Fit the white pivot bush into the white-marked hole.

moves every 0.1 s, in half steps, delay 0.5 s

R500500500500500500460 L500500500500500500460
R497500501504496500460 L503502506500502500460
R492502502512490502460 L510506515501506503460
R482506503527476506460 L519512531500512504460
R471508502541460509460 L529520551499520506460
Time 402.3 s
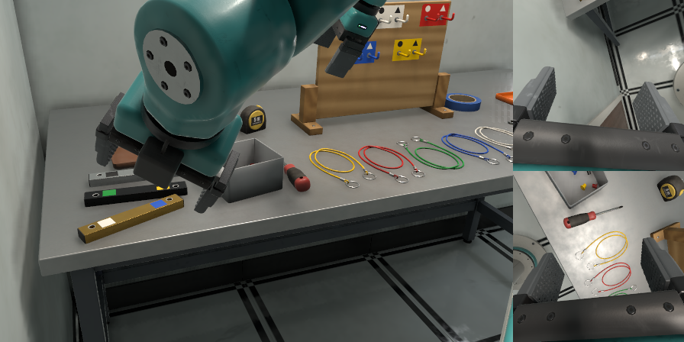C526 R535551479460589523484468593094 L477553361466576555589545492094

R467510502546452512460 L536526562500524509460
R465512501541450512460 L538526563500522509460
R465512501538450510460 L538526563500522509460
R462516499539440508465 L541530574499526511465
R458520497540430507500 L545538586499528511500
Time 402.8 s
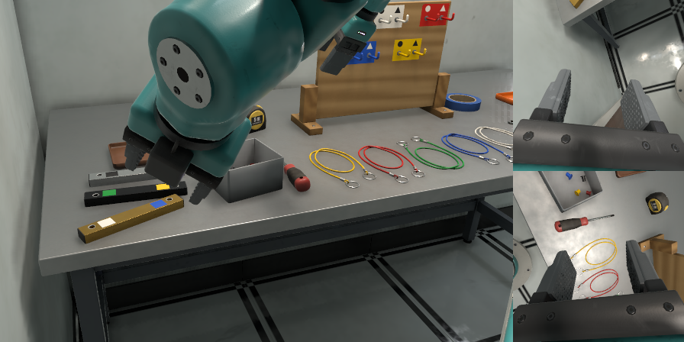C526 R532552480454584530473455585057 L480555366468576557587547486057

R469520498530444503500 L537532572498522508500
R483510497515470502500 L522516538499512506500
R495506497507484499500 L512506519500506504500
R498508496505488499500 L509504517499504502500
R498506499505490499500 L507504516499504502500
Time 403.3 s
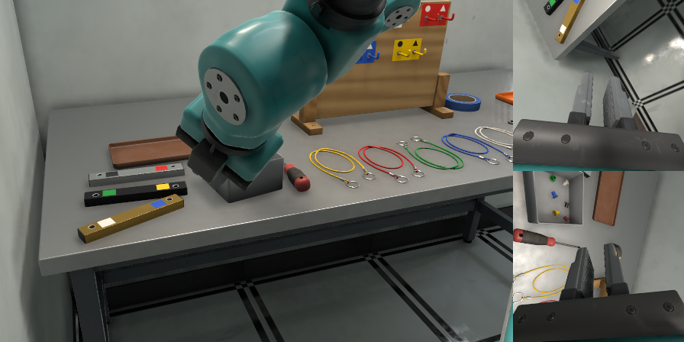C526 R522556480430565528446425538012 L491563384475574563577554466012

R493502501503490499500 L506506513
R490500501503488499500 L508506514499504502500
R491502500504488498500 L508506514499504502500
R494502499505490496500 L506506513499504502500
R494504499505490496500 L505506515499504502500
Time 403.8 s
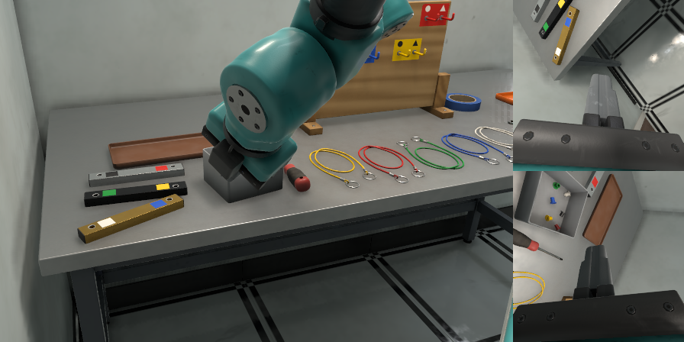C526 R518559479423562517439422514000 L495567393478574564571557458000

R494504499505488499500 L507506516499504502500
R496506500505488499500 L507506516501504503500
R496506500505490499500 L506506513500504504500
R494504499505490499500 L506506513498504503500
R492506498506484497500 L510508519499506502500
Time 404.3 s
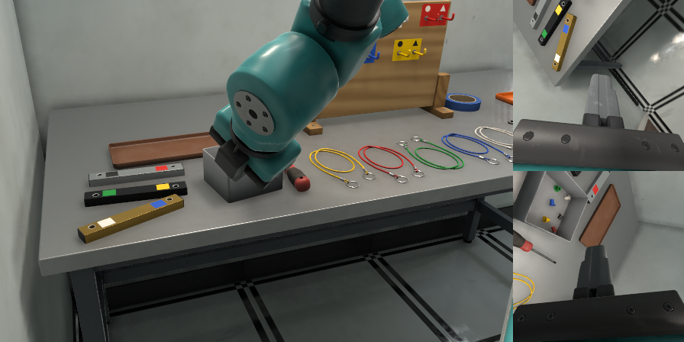C526 R516560479422562511438422503000 L498569397480574565568558455000

R486512497511472493500 L517516535499510506500
R481518496515462490500 L521524549498512508500
R480522498516458488500 L522528554497514510500
R480522498520456486500 L526528556497514510500
R479528497524450479500 L530532565498516512500
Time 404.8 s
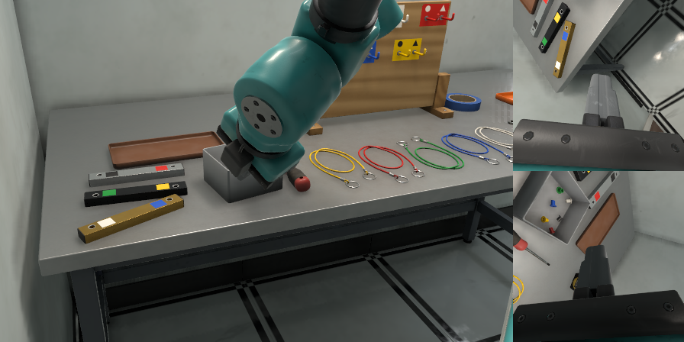C526 R515561479423563505437423491000 L500571401480573565564560452000

R477530496528448475500 L530536572497518514500
R476534498531446469500 L532538578498518515500
R477536501536448465500 L531540580498516515500
R477538503540448463500 L532542585497516517500
R475542504541450461500 L536548594496516519500
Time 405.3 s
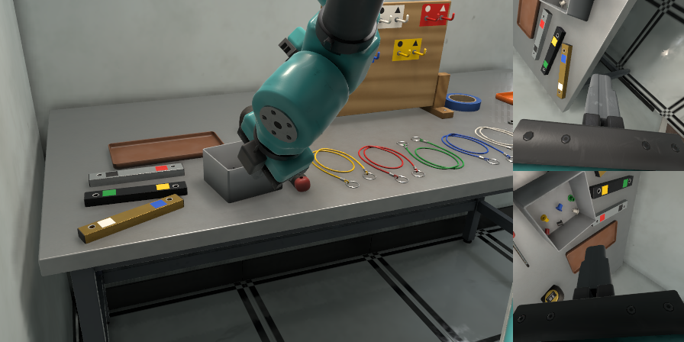C526 R510566478431572488438434457000 L505577414482573565553563444000

R469546505542454462500 L540556608499518518500
R467546506536466470500 L536556606501516514500
R470540504523480481500 L533550595501512510500
R478530502510492490500 L524538571
R485520498 L514524545501504503500
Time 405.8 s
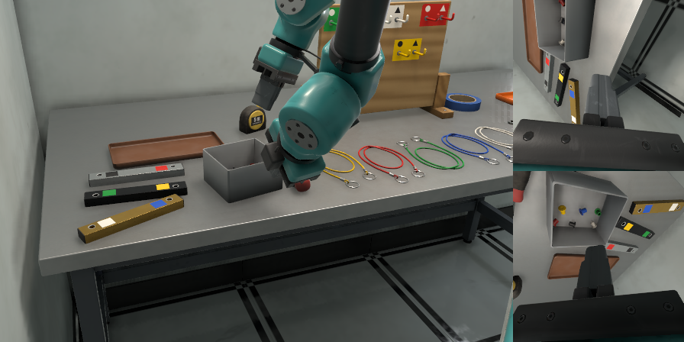C526 R504576478465593488457472414000 L514589436481573566533568435000

R491510500 L506510522
hold
hold
hold
R496510500498510499500 L498506503
